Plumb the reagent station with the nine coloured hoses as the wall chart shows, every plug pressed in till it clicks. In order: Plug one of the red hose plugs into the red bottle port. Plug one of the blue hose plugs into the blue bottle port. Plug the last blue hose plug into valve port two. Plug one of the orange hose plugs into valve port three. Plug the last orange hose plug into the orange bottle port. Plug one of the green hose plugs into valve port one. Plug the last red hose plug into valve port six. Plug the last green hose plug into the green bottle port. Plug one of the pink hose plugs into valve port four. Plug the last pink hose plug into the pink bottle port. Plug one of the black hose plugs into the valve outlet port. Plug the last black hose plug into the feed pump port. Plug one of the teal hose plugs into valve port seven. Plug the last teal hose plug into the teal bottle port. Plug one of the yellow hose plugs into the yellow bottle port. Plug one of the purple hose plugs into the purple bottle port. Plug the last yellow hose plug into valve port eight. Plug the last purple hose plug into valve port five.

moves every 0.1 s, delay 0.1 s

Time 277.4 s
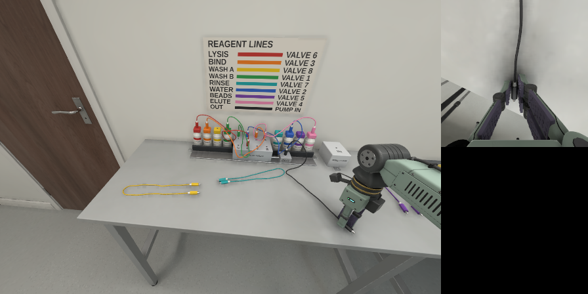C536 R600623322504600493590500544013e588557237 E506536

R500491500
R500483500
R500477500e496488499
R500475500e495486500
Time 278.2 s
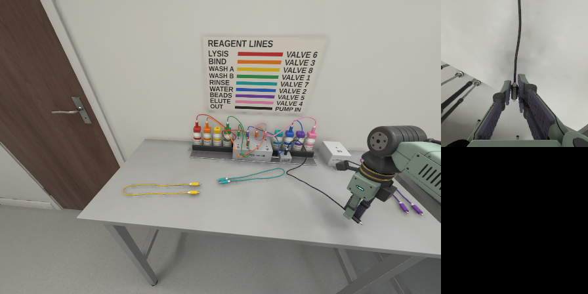C536 R599610322504600494590500544013e586551237 E506536

hold
hold
R500498500501500500500
R501494500502500500500
R501484502505502499500
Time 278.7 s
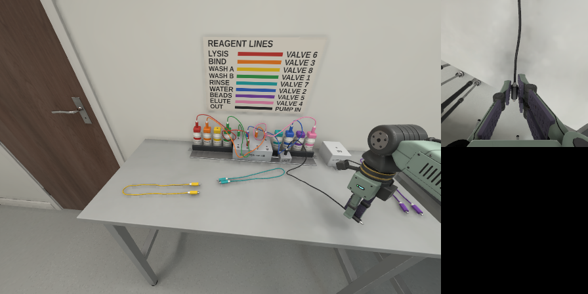C536 R599610322504600494590500544013e586550237 E506536

R502473504510503499500
R505462508516505499500e494493479
R508456512520507500500e494495476
R512455518522508500500e496500481
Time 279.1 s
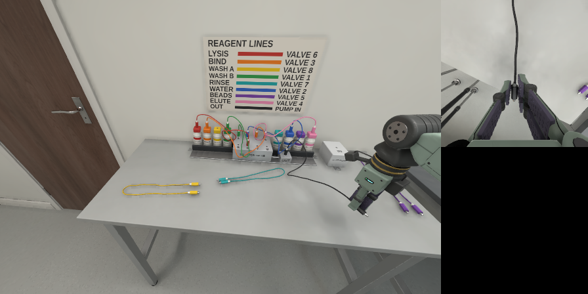C536 R601599324505600507592492539013e584549231 E506536

R515457525524508500500e499506486
R519464531525507501500e503512493
R523470536525507501500e506517499
R526479541525507502500e508522503
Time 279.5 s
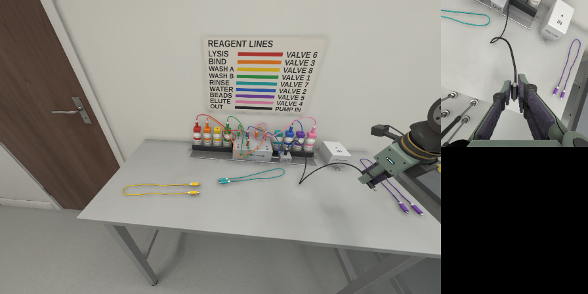C536 R607582334508592538595482525013e583550225 E506536

R526486544525507502500e509526506
R526495545525506503500e510531508
R526501546525506503500
R525508547525506504500
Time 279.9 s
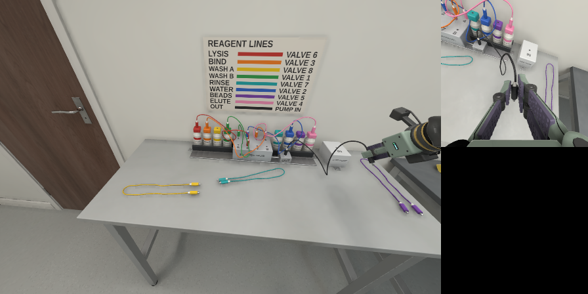C536 R617575351510574566597479509013e587560229 E506536

R523513546525505505500
R521518546526504505500e507552517
R519522544525504505500e502553518
R516526543525503505500e499560525
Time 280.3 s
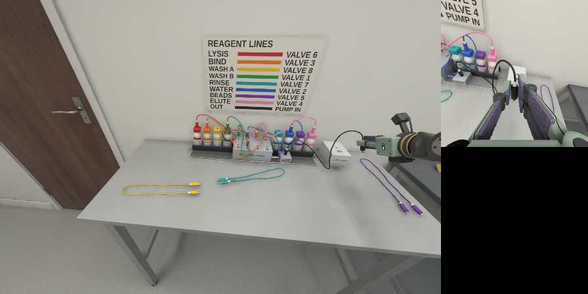C536 R627579369511548587599485496013e591578236 E506536

R513529541524502506500e494563529
R510530539521501505500e490557532
R507527536516501504500e488545534
R504521532509501502500e489529531
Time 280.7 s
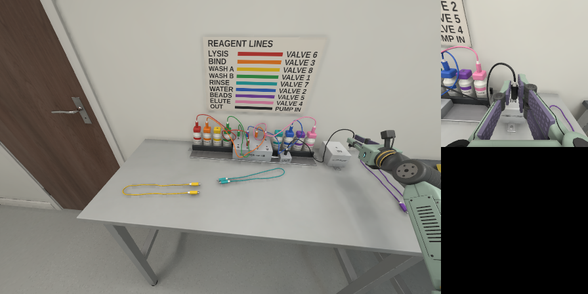C536 R634590386511518598599495490013e589602247 E506536

R502515528504501501500
R501508523
R501504518
R500502511
